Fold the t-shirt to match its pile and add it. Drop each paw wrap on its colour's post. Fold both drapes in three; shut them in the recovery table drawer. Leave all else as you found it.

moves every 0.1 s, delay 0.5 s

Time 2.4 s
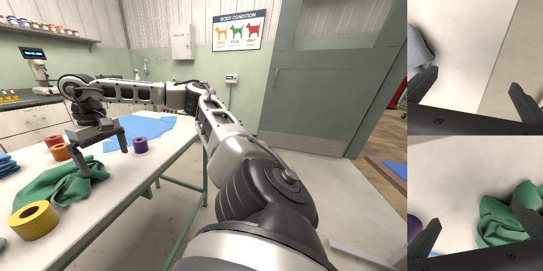C526 R429565336500600500464500407110e499520349 L376564228500600500464500407110e409520164 E431526

E645500
E660500
E670500
E676500
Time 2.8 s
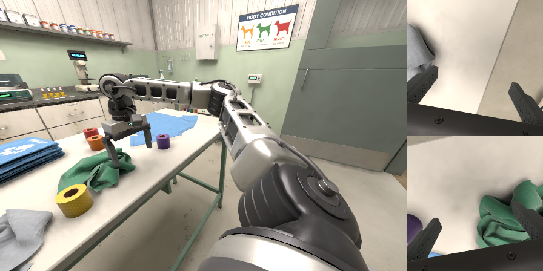C526 R451565348500600500447500415110e522520348 L378564251500600500447500415110e398520183 E442526

E677500
E674500
E665500
E652500
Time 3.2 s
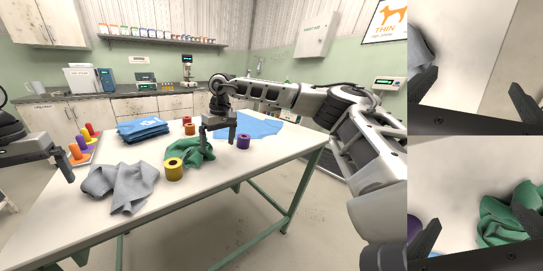C526 R527565356500600500408500460110e586520316 L413564317500600500409500460110e391520249 E476526

E635500
E615500
E591500
E564500
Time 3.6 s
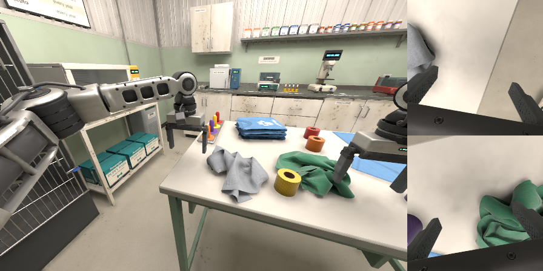C526 R610565303500600500406500535110e624520233 L500564353500600500406500534110e437520320 E520526

E537500
hold
hold
hold
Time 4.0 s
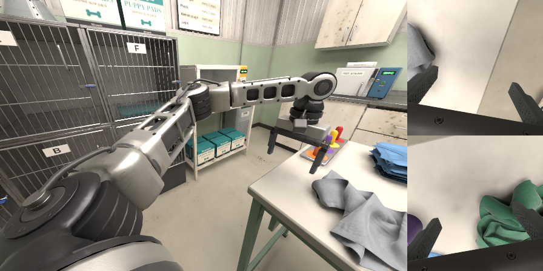C526 R634565226500600500444500583110e604520161 L574564331500600500444500583110e503520340 E556526

hold
hold
hold
hold
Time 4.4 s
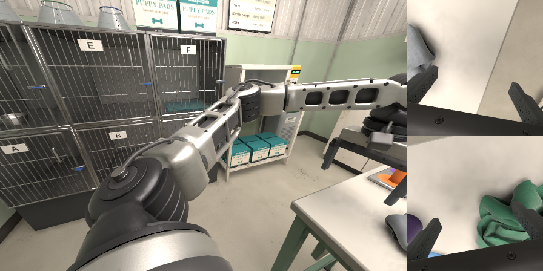C526 R630565197500600500463500593110e587520140 L595564313500600500463500593110e528520337 E568526

R500497500 L500497500
R500493500e500493500 L500493500e500493500
R500488500e500487500 L500488500e500487500
R500484500e500483500 L500484500e500483500
R500480500e500481500 L500480500e500481500
R500476500e500478500 L500476500e500478500
R500474500e500477501 L500474500e500477499
